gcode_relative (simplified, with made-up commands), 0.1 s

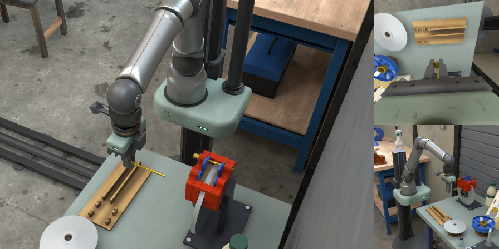R 575 73 204, 0 0 -100, -100 1 0, 11. Camera 1188 472 1096, -64 -26 -72, -41 91 4

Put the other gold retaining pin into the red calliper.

G91 G1 X-6.0 Y12.4 Z8.6 A0.0 B-0.2 C0.0 S0.0
